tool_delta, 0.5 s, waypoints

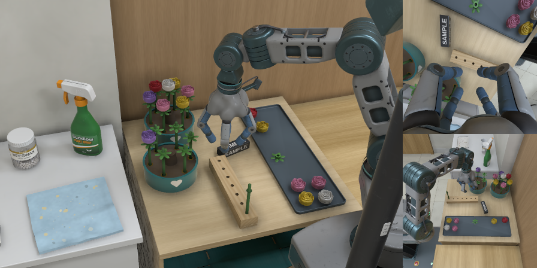R 81 892 1079, 0 100 0, -11 0 -99, 50, tips 0 -35 157, 35 0 157, 0 34 157, -35 0 157. Base. Camera 1059, 1 63 78, 100 -2 0

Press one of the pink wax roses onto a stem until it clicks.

R684497577500500540501t500500500i499500500m500500500r500500500 B500500500
